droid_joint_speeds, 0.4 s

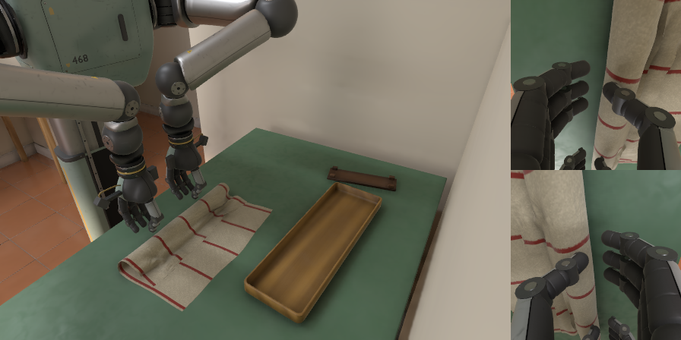R joints 93 23 -117 127 -67 -13 1, 351 -93 61, 1 0 -100, -99 -16 -1, 14, tips 0 -17 145, 23 15 147, 0 15 147, -23 15 147. L joints 91 15 -115 127 -69 -14 29, 324 54 60, 0 0 -100, 99 17 0, 14, tips 0 17 145, 23 -15 147, 0 -15 146, -23 -15 147. Torso joints 816. Camera 966 -351 601, -59 60 -54, 73 69 -3

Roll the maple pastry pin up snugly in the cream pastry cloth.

[0.01, -0.01, 0.03, -0.24, 0.02, 0.12, -0.21, 0.89, 0.000, 0.000, 0.000, 0.000, 0.000, 0.000, 0.000, 0.000, 0.000, 0.000, 0.000, 0.000, 0.05, 0.08, -0.04, -0.18, 0.08, 0.10, -0.26, 0.89, 0.000, 0.000, 0.000, 0.000, 0.000, 0.000, 0.000, 0.000, 0.000, 0.000, 0.000, 0.000, -0.004]
